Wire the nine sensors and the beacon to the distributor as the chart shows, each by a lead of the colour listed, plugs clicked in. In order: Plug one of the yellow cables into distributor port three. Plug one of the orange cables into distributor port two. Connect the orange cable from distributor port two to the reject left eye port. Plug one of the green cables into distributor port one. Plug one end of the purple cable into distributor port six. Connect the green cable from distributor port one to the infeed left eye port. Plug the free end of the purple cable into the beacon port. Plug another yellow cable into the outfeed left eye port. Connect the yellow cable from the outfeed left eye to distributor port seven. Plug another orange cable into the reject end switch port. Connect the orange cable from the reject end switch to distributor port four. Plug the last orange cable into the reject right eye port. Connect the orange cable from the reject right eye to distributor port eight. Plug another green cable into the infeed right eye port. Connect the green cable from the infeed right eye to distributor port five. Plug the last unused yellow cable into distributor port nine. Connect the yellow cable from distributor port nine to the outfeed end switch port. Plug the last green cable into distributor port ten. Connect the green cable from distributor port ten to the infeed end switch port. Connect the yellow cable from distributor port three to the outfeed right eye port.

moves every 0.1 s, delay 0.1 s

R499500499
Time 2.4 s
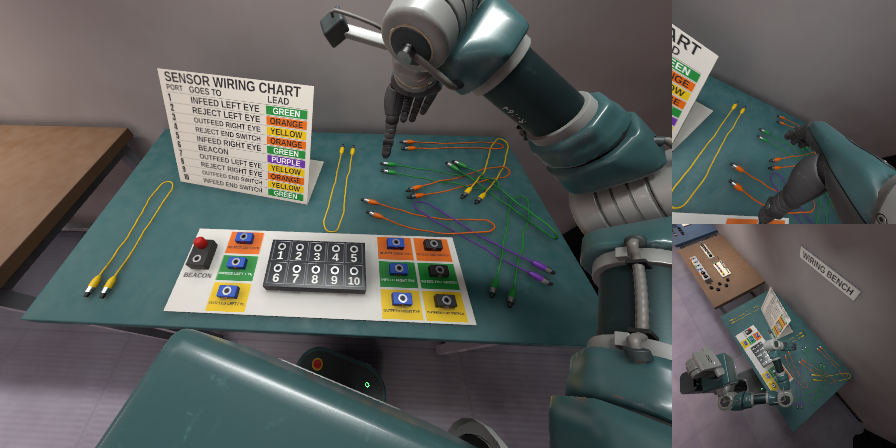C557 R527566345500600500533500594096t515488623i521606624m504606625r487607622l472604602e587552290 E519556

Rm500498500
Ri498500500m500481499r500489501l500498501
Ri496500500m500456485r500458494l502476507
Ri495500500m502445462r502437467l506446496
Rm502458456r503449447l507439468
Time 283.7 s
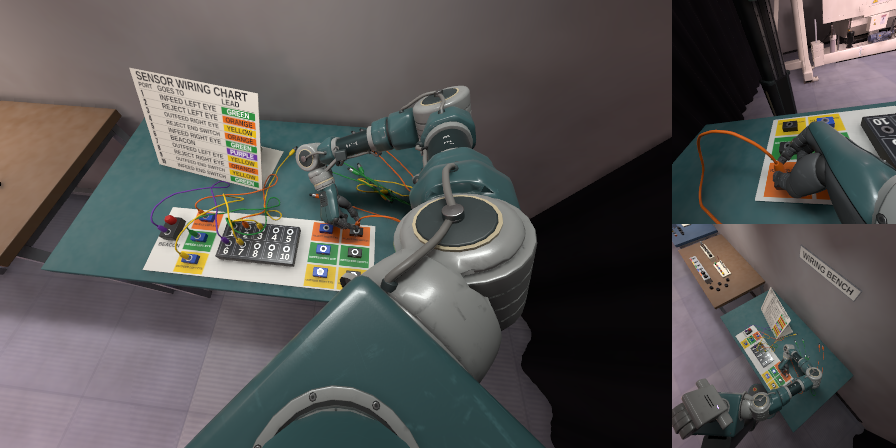C564 R514649322573565480469506405003t514533625i516557626m507545562r490543556l478542551e551577341 E456564

hold
R500500498
R501501497
R501503497
R500504498
R500505499
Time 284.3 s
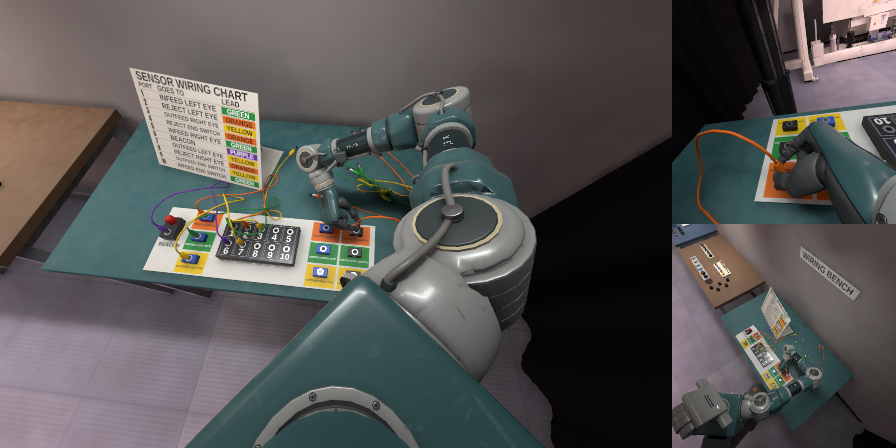C564 R515650322573565480469506405003t513533625i516557626m507545562r490543556l478542551e551577341 E456564

R500505499
hold
hold
R500500499
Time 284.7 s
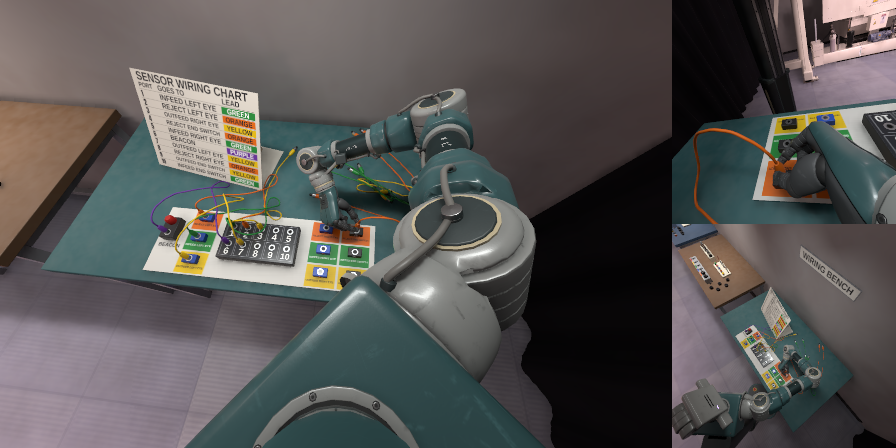C564 R515652322573565480469506405003t513533625i516557626m507545562r490543556l478542551e550578341 E456564

hold
Rt502516494i503484494
Rt502518494i503483494
hold
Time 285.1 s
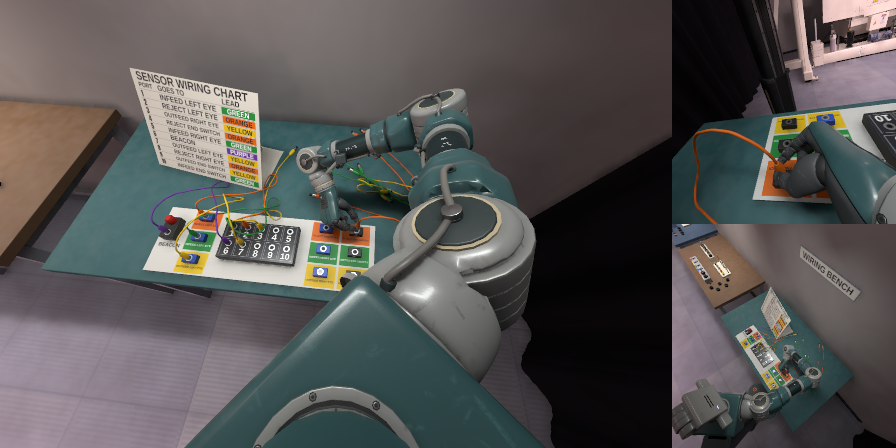C564 R515652322573565480469506405003t513533625i516557626m507545562r490543556l478542551e550578341 E456564

R500502499
R500504499i503482493
R500505499t502519493i503481492
R501506499t502522491i504477490m500500501
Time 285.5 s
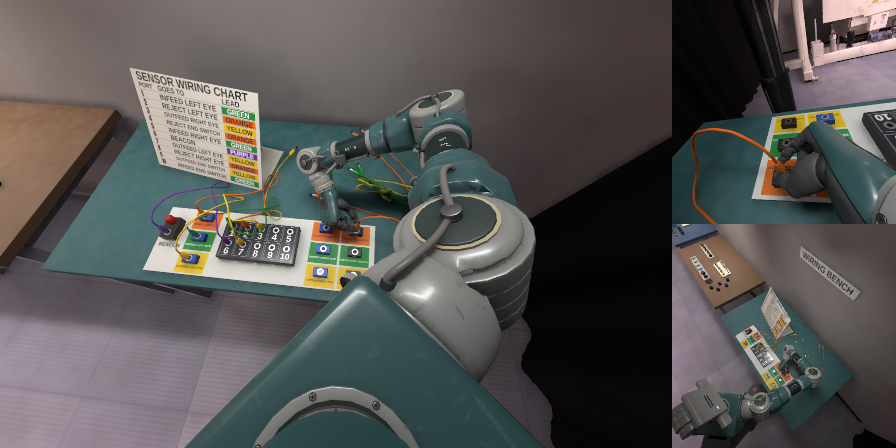C564 R514653322573565480469506405003t514533625i516557626m507545562r490543556l478542551e550579341 E456564

R501507499t502526490i504475489
R501507499t502529488i505472487
R501507500t503532486i506470485
R501507499t504535483i506467482
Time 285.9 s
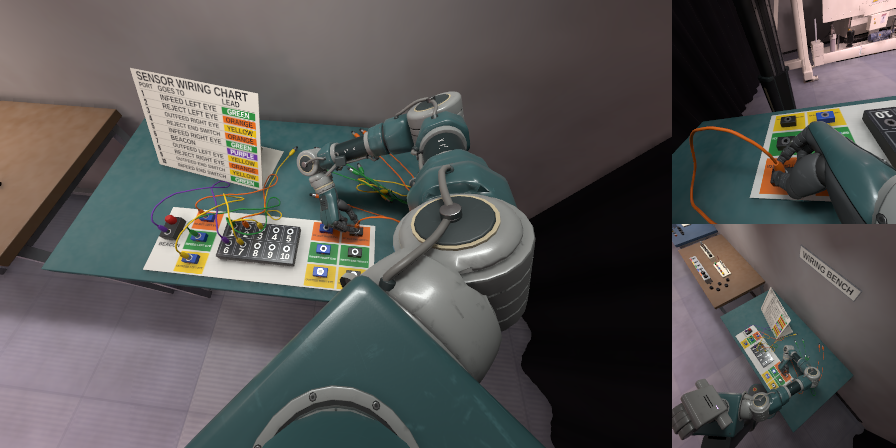C564 R514655322573565480469506405002t514534624i517556626m507545563r490543556l478542551e549580341 E456564

hold
R501505499501500501500t503534484i506467482
Rt505534484i507466481
hold
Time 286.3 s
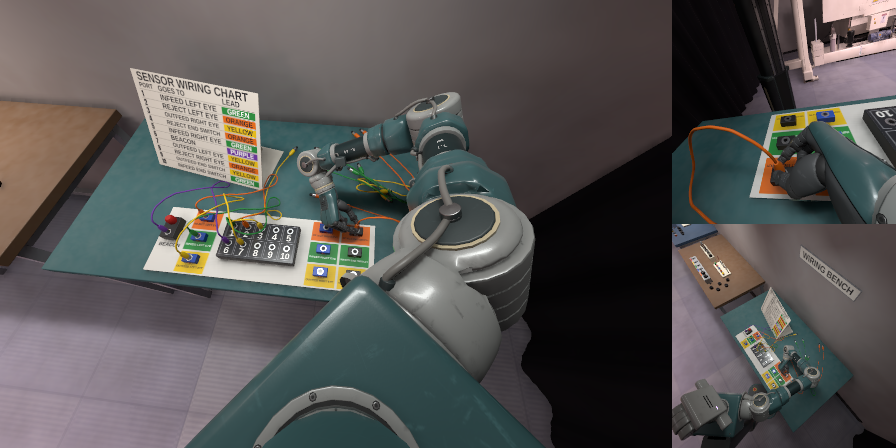C564 R514655323573565480469506405002t515534624i517557626m507545563r490543556l478542551e549580341 E456564

hold
R501503499
R501501499
R501499499
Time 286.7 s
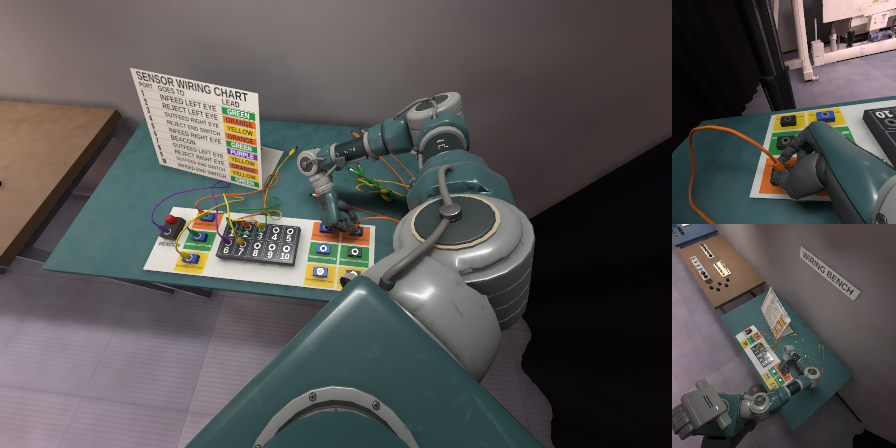C564 R514655322573565480470506405002t515534624i516557626m507545563r490543556l478542551e549580341 E456564

R500498498
R500498498
R500497499t505531487i506469484
Rt505523491i505476489m500500499r500501499
